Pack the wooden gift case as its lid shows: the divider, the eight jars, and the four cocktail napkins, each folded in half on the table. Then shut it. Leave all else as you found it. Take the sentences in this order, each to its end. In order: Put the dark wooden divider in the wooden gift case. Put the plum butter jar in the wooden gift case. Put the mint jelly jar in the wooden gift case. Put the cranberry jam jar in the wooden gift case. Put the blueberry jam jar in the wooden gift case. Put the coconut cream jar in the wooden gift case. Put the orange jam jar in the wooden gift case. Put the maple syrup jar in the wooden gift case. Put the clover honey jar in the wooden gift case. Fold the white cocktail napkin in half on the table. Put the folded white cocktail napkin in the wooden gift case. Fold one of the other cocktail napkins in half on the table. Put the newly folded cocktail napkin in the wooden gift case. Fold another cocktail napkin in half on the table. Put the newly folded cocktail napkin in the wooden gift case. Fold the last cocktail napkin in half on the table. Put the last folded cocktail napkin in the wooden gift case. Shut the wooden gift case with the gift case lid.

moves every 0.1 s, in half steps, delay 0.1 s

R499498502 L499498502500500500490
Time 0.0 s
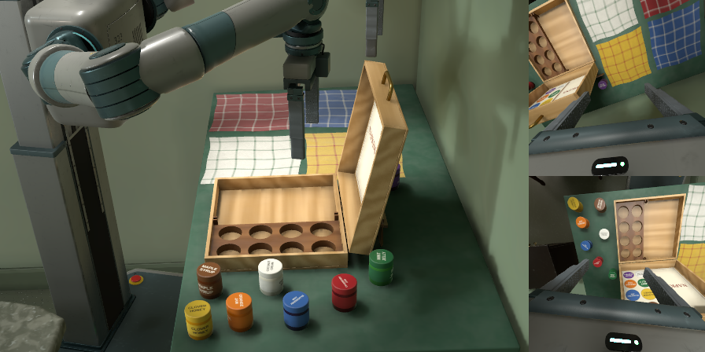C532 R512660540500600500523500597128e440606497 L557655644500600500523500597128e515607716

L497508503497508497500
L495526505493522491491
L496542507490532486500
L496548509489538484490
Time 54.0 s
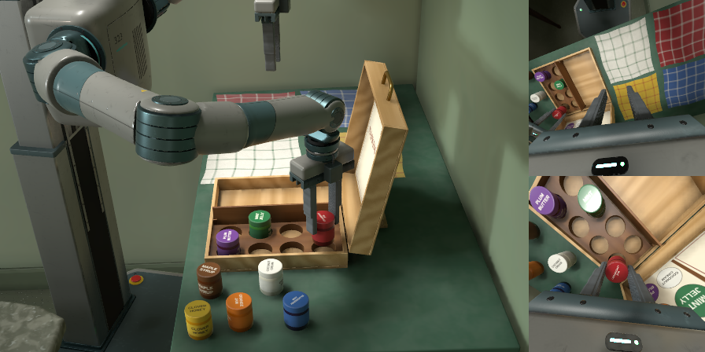C532 R520720552500600500582500557048e455631502 L497665642500600499519501598047e505587727

hold
hold
hold
R496500501
R496504501
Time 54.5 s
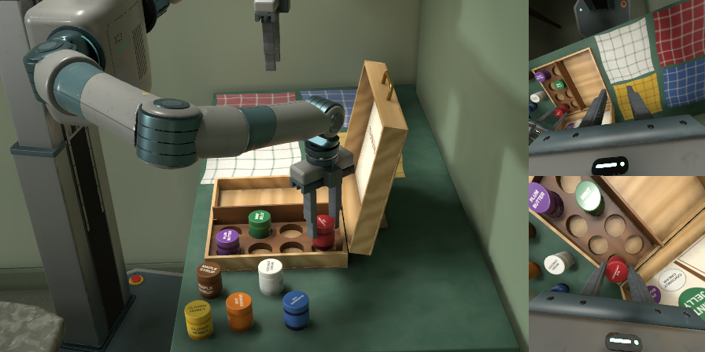C532 R520722552500600500582500557048e455632502 L497665642500600499519501598047e505587727

R497506503
R497506503
R497510503
R496512501
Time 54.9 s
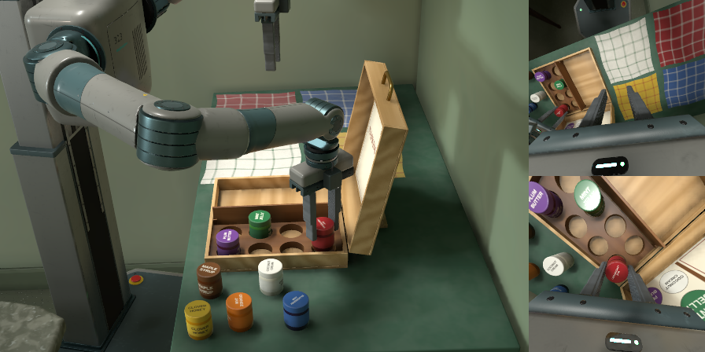C532 R520723552500600500582500557048e455633502 L497665642500600499519501598047e505587727

R498516501
R498514501
R499516502
R499514502
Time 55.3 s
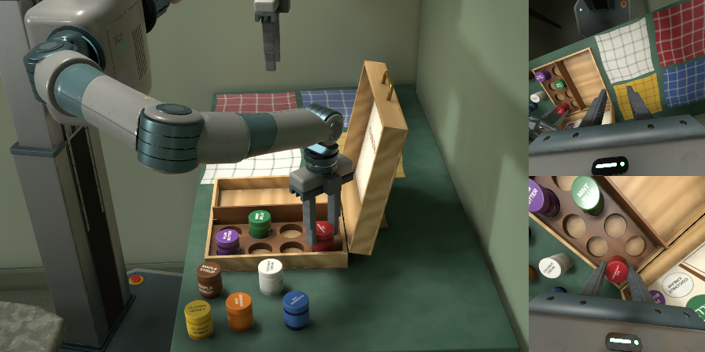C532 R520727552500600500582500557048e455635502 L497665642500600499519501598047e505587727

R498510501
hold
R498498501
hold
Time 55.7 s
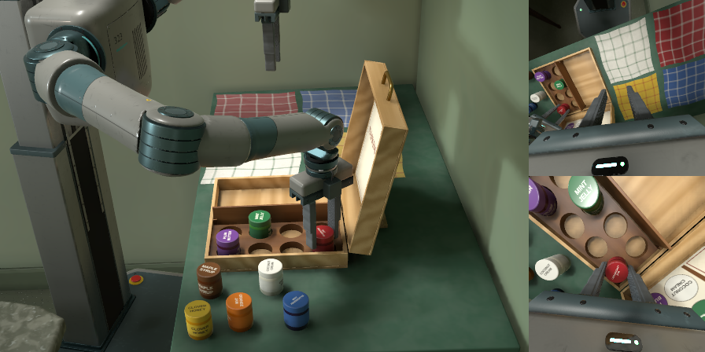C532 R520729552500600500582500557048e455636502 L497665642500600499519501598047e505587727

hold
R499498502500500500510
R499498502500500500507
hold
hold
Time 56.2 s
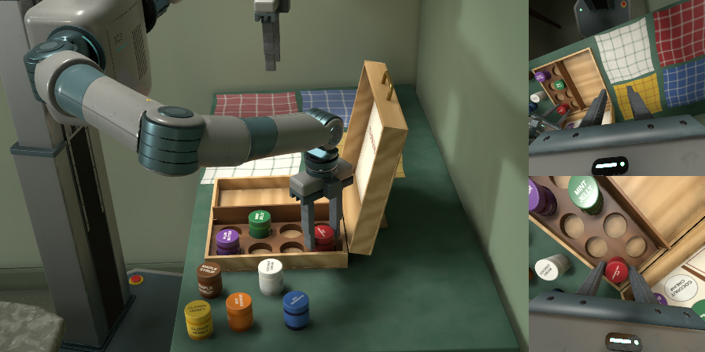C532 R520729552500600500582500557055e455636502 L497665642500600499519501598047e505587727

R498488501
R498472501
R498456501
R498448501e501472502
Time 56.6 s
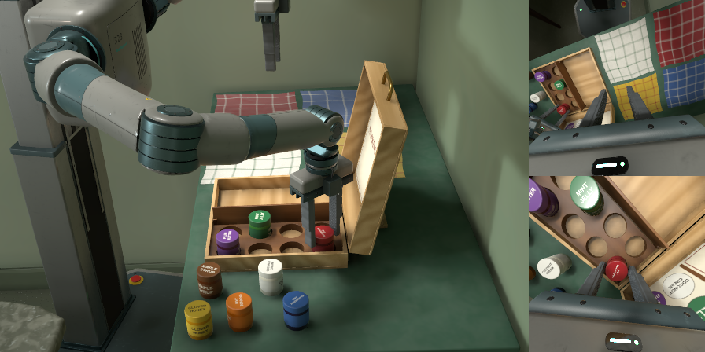C532 R520726552500600500582500557055e455635502 L497665642500600499519501598047e505587727

R498456501e501476502
R499472502e503486503
Re505496505
hold
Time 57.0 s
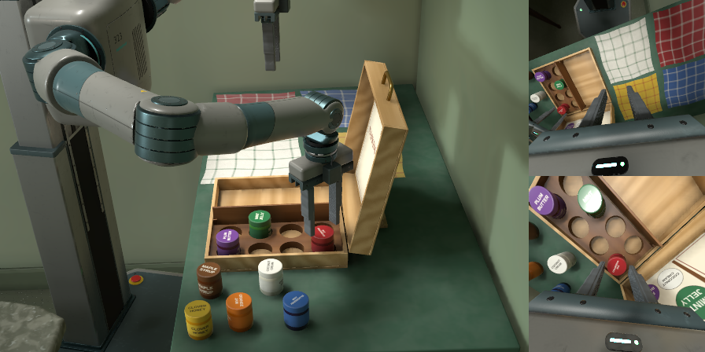C532 R520720552500600500582500557055e454631502 L497665642500600499519501598047e505587727

hold
hold
R482488486500500500503
R467478472500500500505
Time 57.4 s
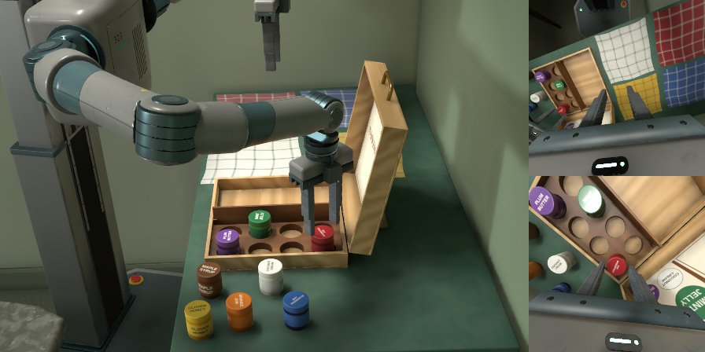C532 R520720552500600500582500557056e455630502 L497665642500600499519501598047e505587727

R453472459
R452472453
R461480436
R472488416500500500503
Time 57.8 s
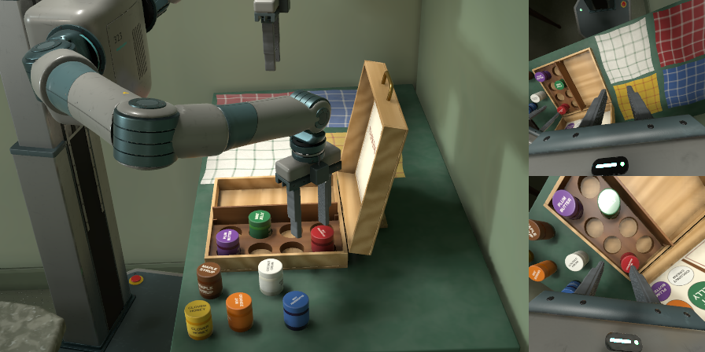C532 R512715545500600500582500557060e447629496 L497665642500600499519501598047e505587727

R479494402
R482496397e446504469
R481496395e447498473
R482494397498500501503
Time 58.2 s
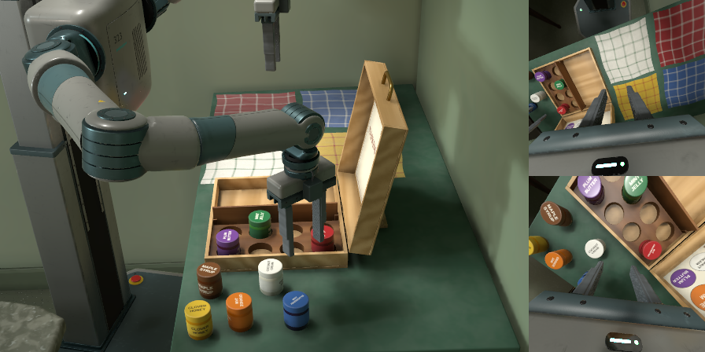C532 R509715528500600501582499557063e436629489 L497665642500600499519501598047e505587727

R480494398
R480498400
R479518408
R479534425
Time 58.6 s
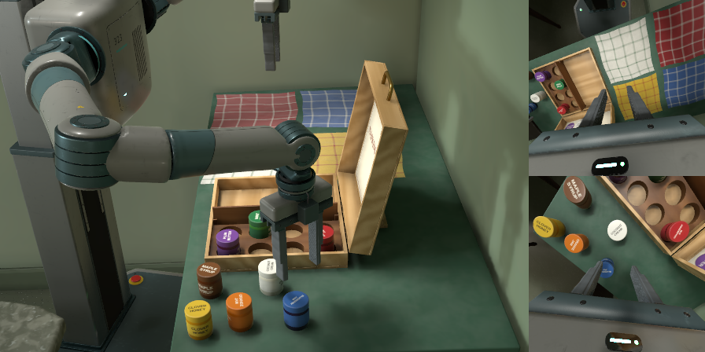C532 R506714509500600500582500557066e427630485 L497665642500600499519501598047e505588727

R485530452
R492516479
hold
hold
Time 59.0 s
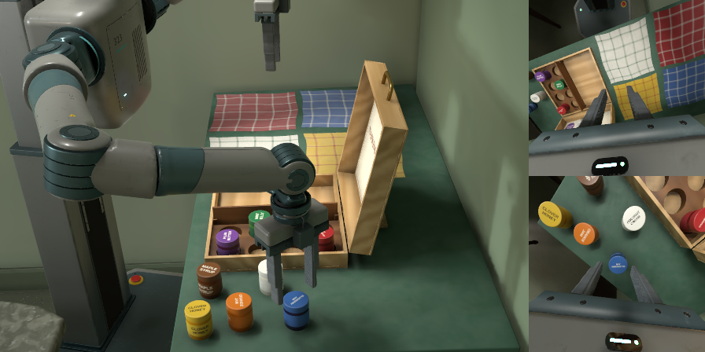C532 R504719501500600500582500557066e422633483 L497665642500600500519500598047e505588727

hold
hold
hold
R499510502
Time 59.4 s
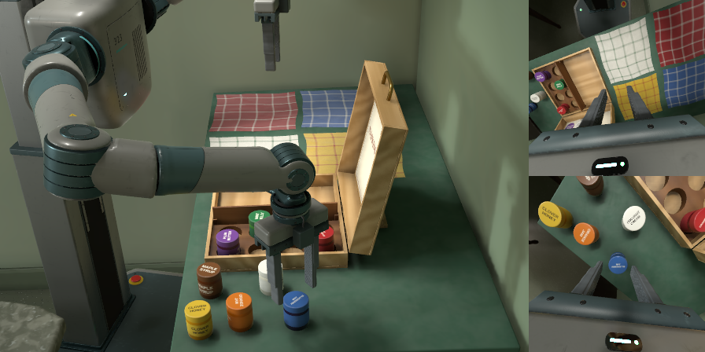C532 R504719501500600500582500557066e422633483 L497665642500600499519501598047e505588727

R499524502
R499536504
R499540504
R499540504
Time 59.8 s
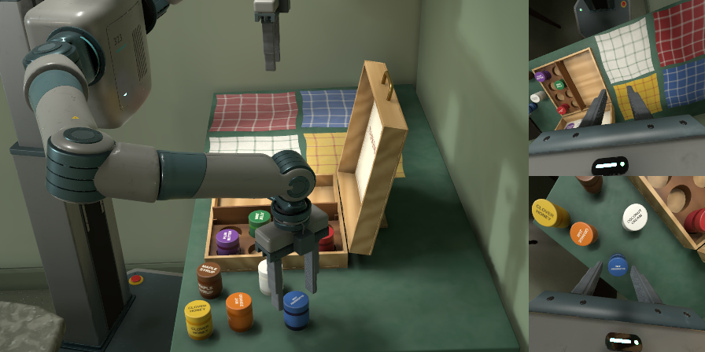C532 R504724501500600500582500557066e423634483 L497665642500600499519501598047e505588727

R499536502
R499524502e509506504
hold
hold
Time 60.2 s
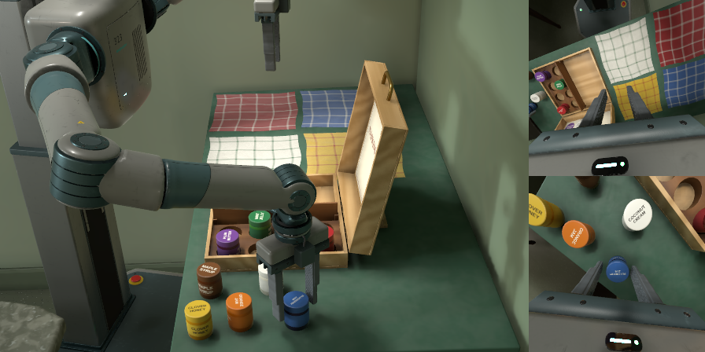C532 R504730501500600500582500557066e424637484 L497665642500600499519501598047e505588727

R499498502500500500493
hold
R499496502500500500493
R499496502
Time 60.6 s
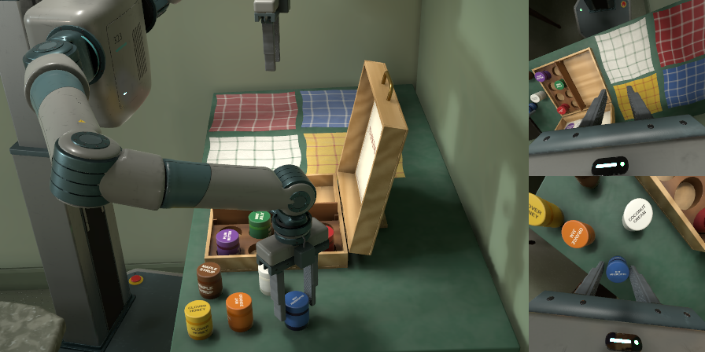C532 R504730501500600500582500557052e425637484 L497665642500600499519501598047e505587727

R499496502499500498493
hold
R499498502500500500493
hold
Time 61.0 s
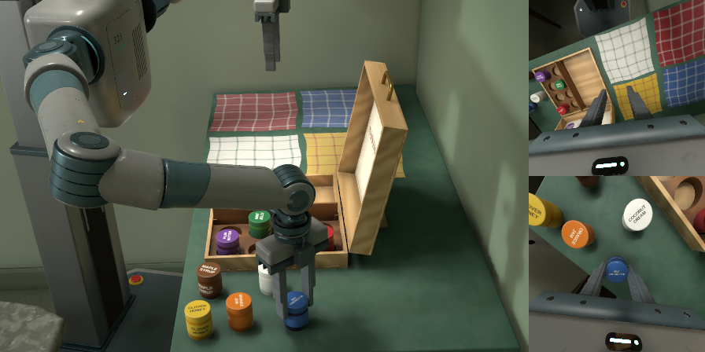C532 R504730502500600500582500557048e424636484 L497665642500600499519501598047e505587727

hold
R499498502500500500504
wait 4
R499464502
R499432502
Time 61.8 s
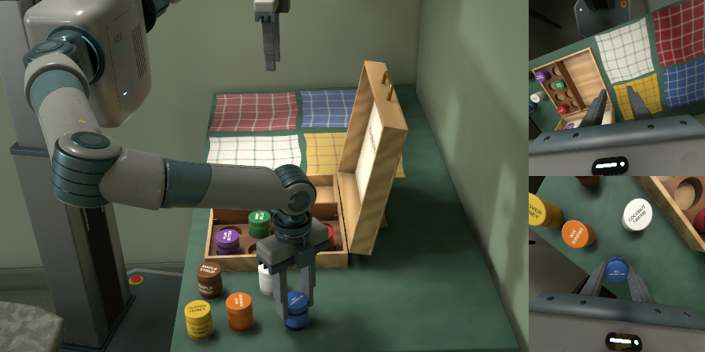C532 R504730502500600500582500557048e425636484 L497665642500600499519501598047e505587727

R500412508
R497418518
R498428521
R498436530
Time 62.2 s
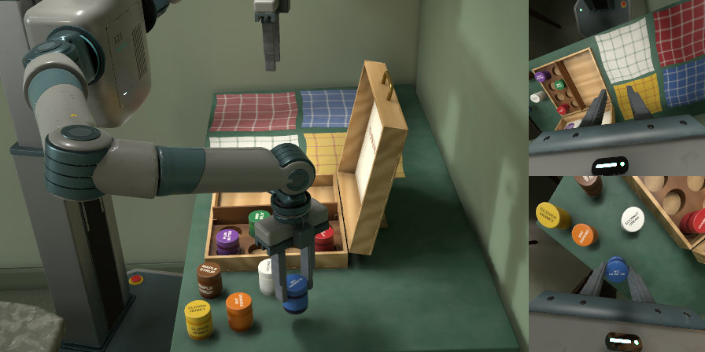C532 R504718503500600500582500557048e422632483 L497665642500600500519500598047e505587727

R498456559500500500500e517478508
R497476592e528480513
R497490615
R497494623
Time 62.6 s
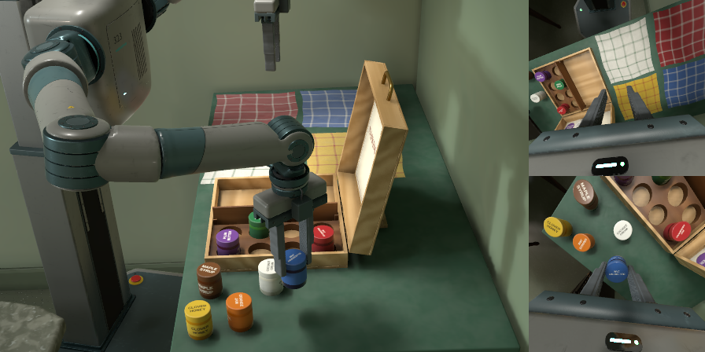C532 R504710511500600500582500557048e424628484 L497665642500600500519500598047e505587727

R498494625
R496496626
R496496626e563490532
R497498621e569488539
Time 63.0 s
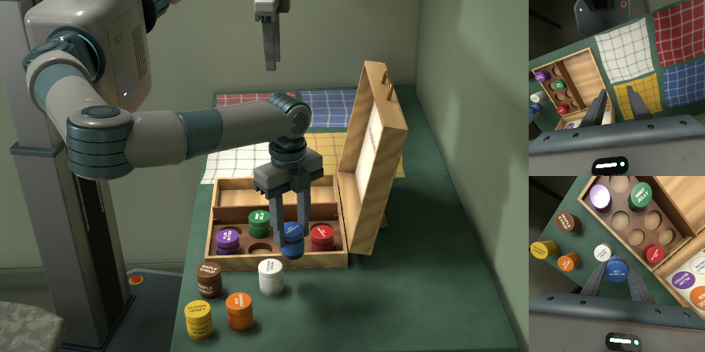C532 R503710533500600499582500557048e433627488 L497665642500600500519500598047e505588727

R496510599
R496526568
R496538537
R498542515
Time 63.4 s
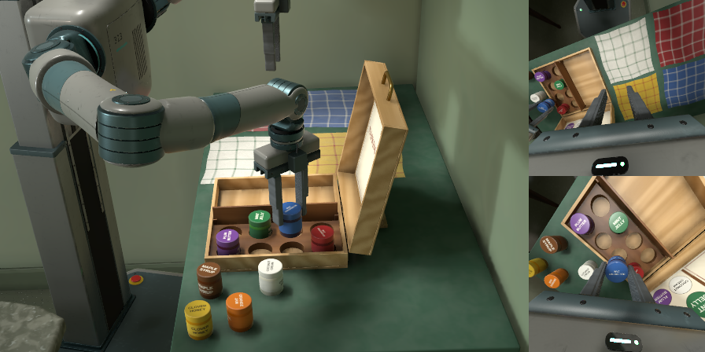C532 R503712551500600499582500557048e443626494 L497665642500600499519501598047e505587727

R497542505
R498540501
R498526501
R498512501
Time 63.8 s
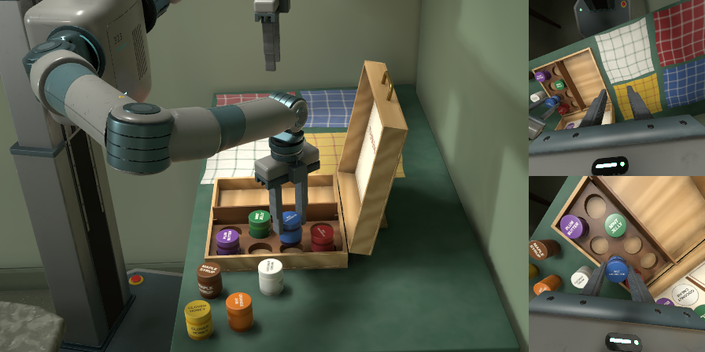C532 R503720552500600500582500557048e445630494 L497665642500600499519501598047e505587727

hold
hold
hold
R499500502
R501504502
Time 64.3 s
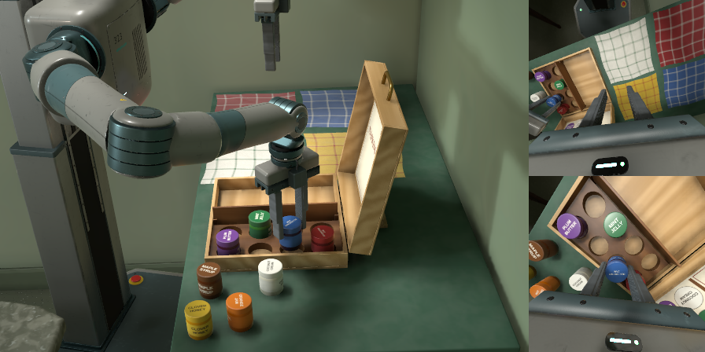C532 R503722552500600500582500557048e445632494 L497665642500600499519501598047e505587727

R501506502
R501506502
R499510502
R499514502
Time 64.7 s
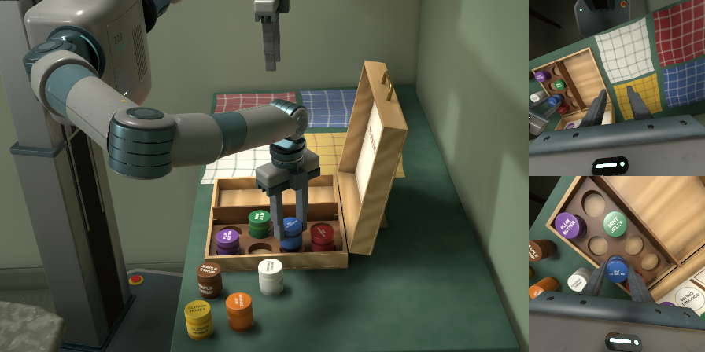C532 R503723552500600500582500557048e445632495 L497665642500600499519501598047e505587727

R498516501
R498516501
R498516501
R497514503
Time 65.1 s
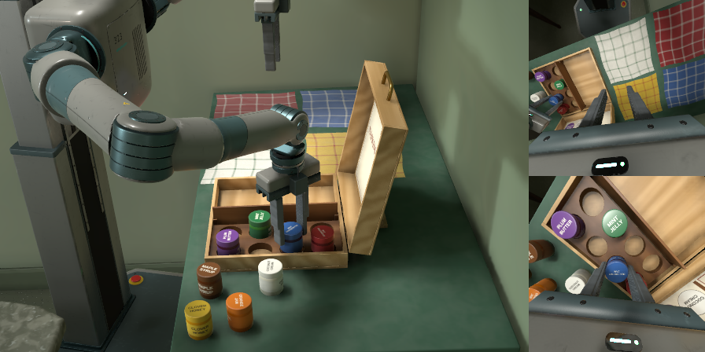C532 R503726552500600500582500557048e446634495 L497665642500600499519501598047e505587727

R497510503
hold
hold
hold
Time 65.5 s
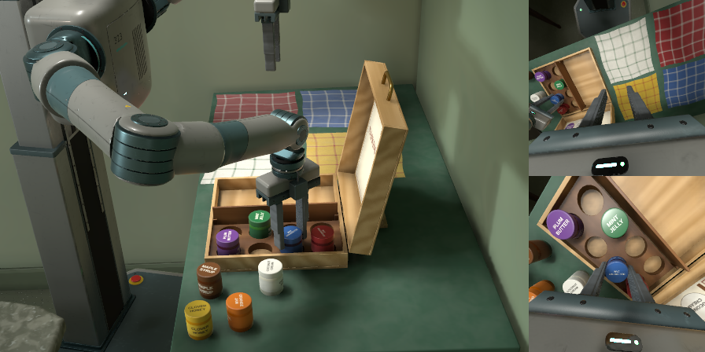C532 R503729552500600500582500557048e446635495 L497665642500600499519501598047e505587727

R498498501500500500510
R498498501500500500507
hold
hold
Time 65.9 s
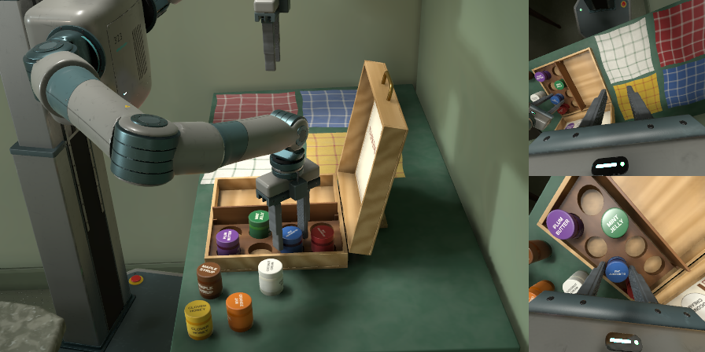C532 R503729552500600500582500557055e446635495 L497665642500600499519501598047e505587727

R499494502
R499480502e505486505
R499464502
R498452501
R498450501
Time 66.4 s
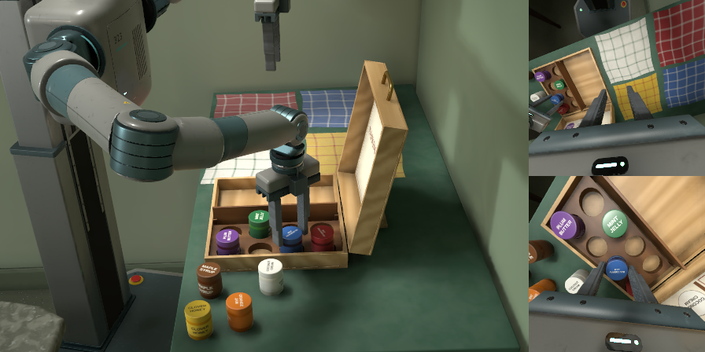C532 R503725552500600500582500557055e446633495 L497665642500600499519501598047e505587727

R498464501
hold
hold
hold
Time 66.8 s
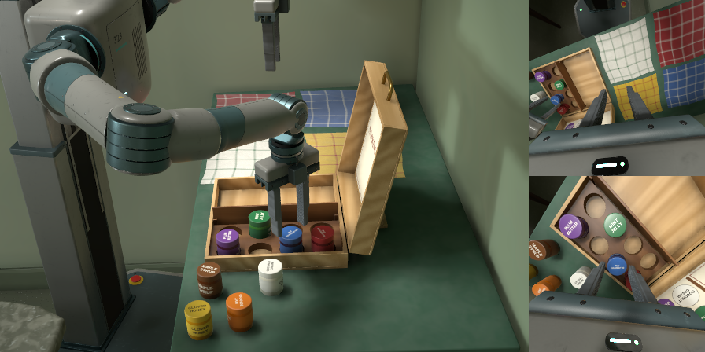C532 R503720552500600500582500557055e445630494 L497665642500600499519501598047e505587727

R492478488500500500506
R485462469500500500508
R471462440
R460478416500500500504
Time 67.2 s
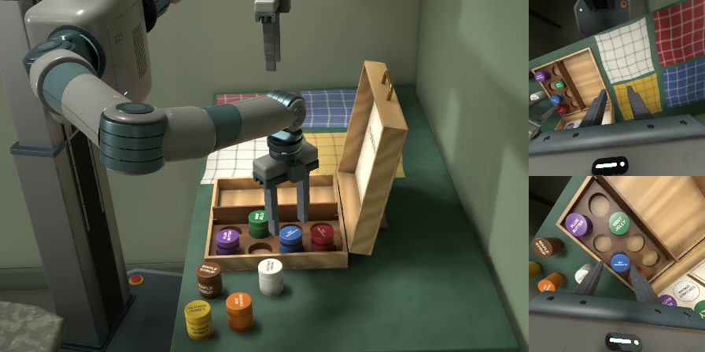C532 R502716549500600500582500557063e442629493 L497665642500600499519501598047e505587727

R452490401e410500454
R453498399e415500462
R463516421e436512472
R474532445e462522484
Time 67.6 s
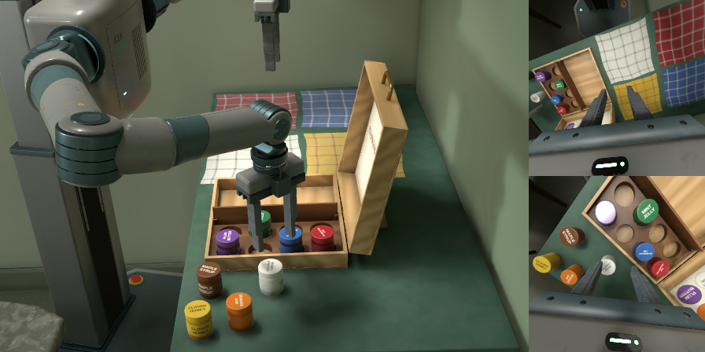C532 R494714532500600501582499557067e427629485 L497665642500600499519501598047e505587727

R484532473e486516494
hold
hold
hold
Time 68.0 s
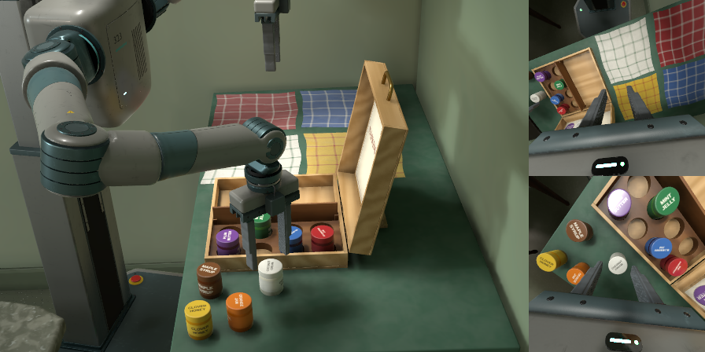C532 R492719527500600500582500557067e422631483 L497665642500600500519500598047e505588727

hold
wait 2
R501498502
R501498504
hold
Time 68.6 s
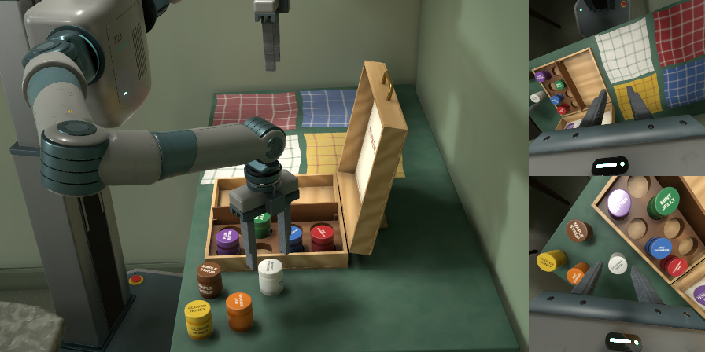C532 R492719527500600500582500557067e422631483 L497665642500600499519501598047e505587727

hold
R499496502
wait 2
R499512502
R499526502500500500497
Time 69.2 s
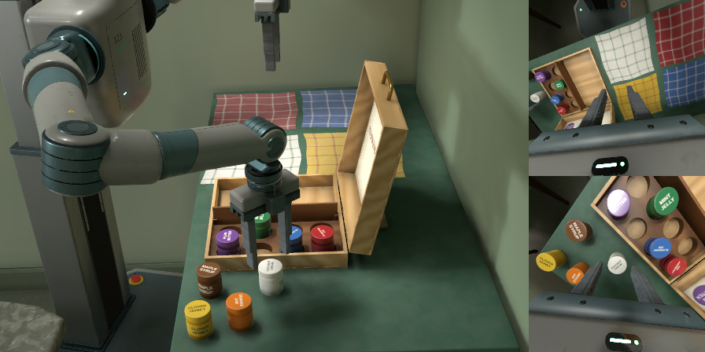C532 R492719527500600500582500557067e422631483 L497665642500600499519501598047e505587727

R498538501
R498538501
R498538501
R497536503
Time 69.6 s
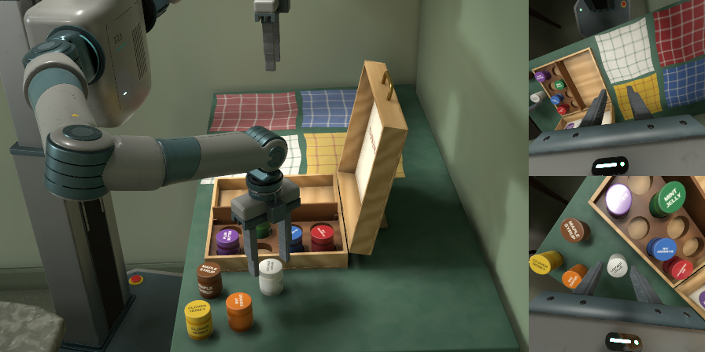C532 R492725527499600500582500557064e423633483 L497665642500600499519501598047e505587727

R497524503
hold
hold
R500498500499500498493
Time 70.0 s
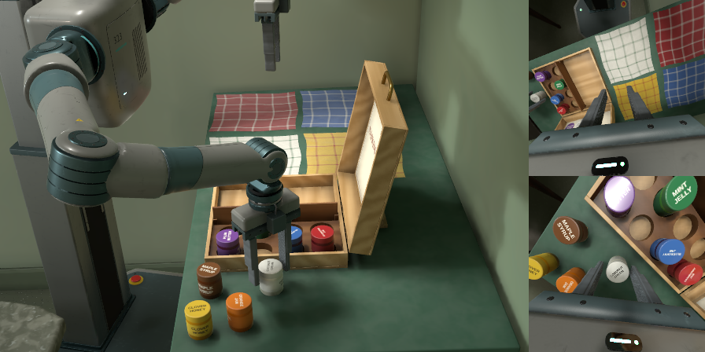C532 R492730527500600500582500557064e424636483 L497665642500600499519501598047e505587727

hold
R499498502500500500493
hold
R499498502500500500493
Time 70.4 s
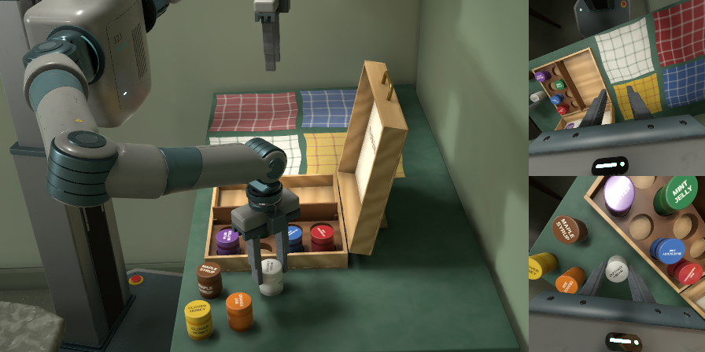C532 R492730527500600500582500557050e423636483 L497665642500600499519501598047e505587727

hold
R498498501
hold
R498498501498500501493
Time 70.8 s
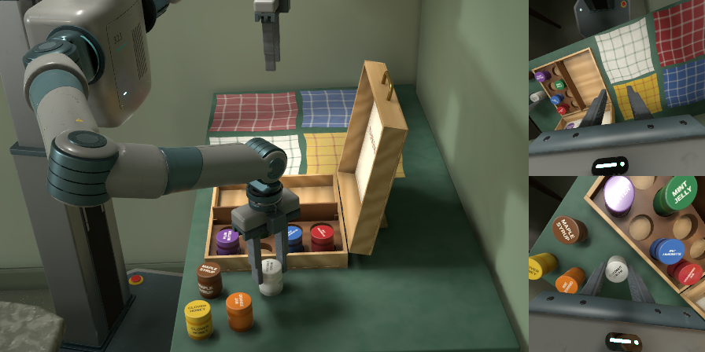C532 R492730527500600501582500557048e423636483 L497665642500600499519501598047e505587727

R498498501498500501504
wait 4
R499498502
R499492502
R499464502
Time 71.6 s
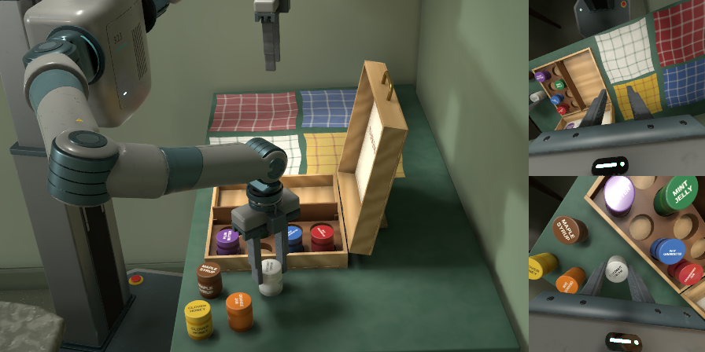C532 R492730527500600500582500557048e424636483 L497665642500600499519501598047e505587727

R499432502
R496418507
R492422517e494464500
R489430522
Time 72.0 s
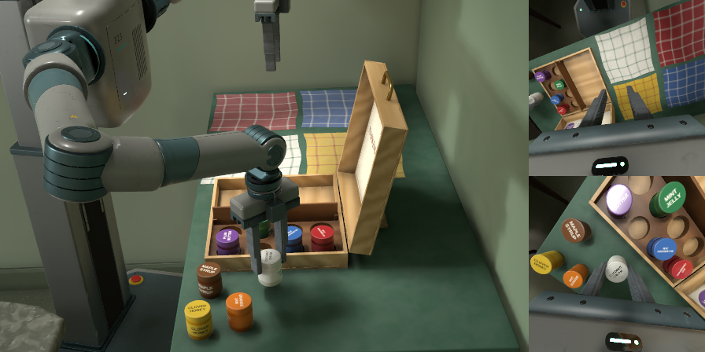C532 R492721527500600500582500557048e422633483 L497665642500600500519500598047e505587727

R487436527500500500500
R472454549
R459476576
R448490596
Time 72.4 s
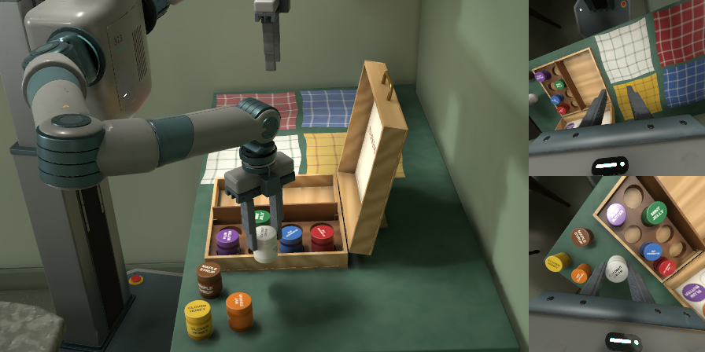C532 R489711532500600500582500557048e421628483 L497665642500600499519501598047e505588727

R446494602
R444496603e545492519
R444496603e552490523
R444496603e560486529
